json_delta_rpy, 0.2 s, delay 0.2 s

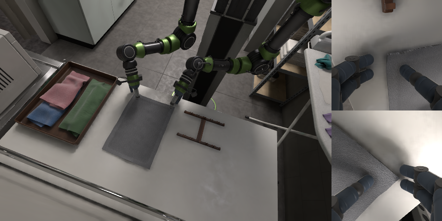R 401 -375 872, 2 2 -100, -74 -67 -3, 37, tips 0 -27 145, 12 26 147, -12 26 147. L 386 -152 878, 30 -13 -94, 93 -16 32, 36, tips 0 27 145, 12 -26 147, -12 -26 146. Base. Camera 861 -110 1628, -48 -8 -87, -32 94 9

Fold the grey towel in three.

{"right": {"position": {"x": -5.4, "y": -4.5, "z": 0.0}, "rotation": {"roll": 0.5, "pitch": -0.6, "yaw": 0.0}}, "left": {"position": {"x": -6.5, "y": 1.0, "z": 0.7}, "rotation": {"roll": 0.3, "pitch": 0.0, "yaw": 0.0}}}
